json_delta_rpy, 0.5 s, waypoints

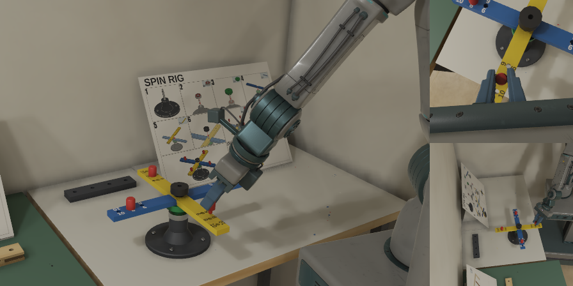R 263 365 148, 38 33 -86, 66 -75 0, 17. Camera -607 749 641, 85 -38 -37, -39 -92 5

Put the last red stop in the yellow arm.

{"arm": {"position": {"x": -0.5, "y": -0.1, "z": -5.5}, "rotation": {"roll": 0.1, "pitch": 0.0, "yaw": 0.0}, "grip": 0.00}}
